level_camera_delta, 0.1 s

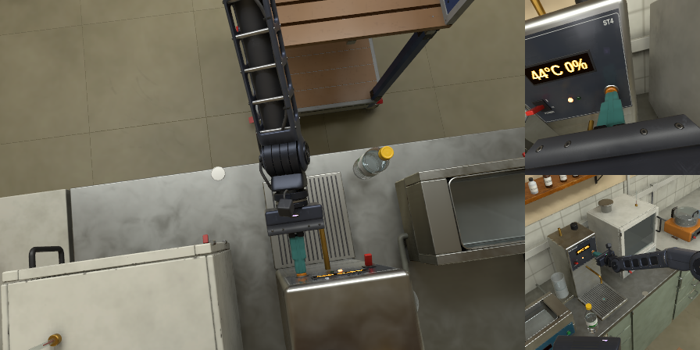R 78 811 -52, 14 21 -97, -99 0 -14, 0. Camera 1107, 0 99 16, 100 0 0

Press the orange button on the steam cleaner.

R497499521500500500512
